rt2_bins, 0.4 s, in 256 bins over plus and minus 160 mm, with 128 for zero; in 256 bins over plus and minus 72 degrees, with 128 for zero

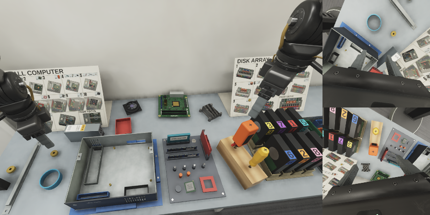R 430 -309 334, 0 0 -100, -64 77 0, 110. L 437 359 196, -1 -1 -100, 87 49 -1, 56. Base. Head -3 47. Camera 130 -4 650, 68 -4 -73, -5 -100 0

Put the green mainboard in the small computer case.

0 128 128 128 128 128 128 0 142 166 86 128 127 160 126 128 128 128 128 128
